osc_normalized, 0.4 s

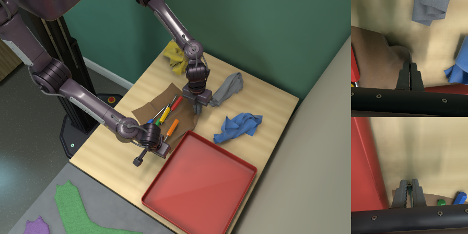R 512 -140 829, 1 16 -99, -100 -4 -2, 9. L 554 100 841, 21 -13 -97, 98 -2 21, 2. Base. Camera 799 -510 1957, -24 42 -88, 85 53 2

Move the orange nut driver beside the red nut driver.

[0.000, 0.000, 0.000, 0.000, 0.000, 0.000, 1.00, 0.089, 0.097, 0.012, -0.157, -0.194, -0.099, 1.00, 0.000, 0.000, 0.000]
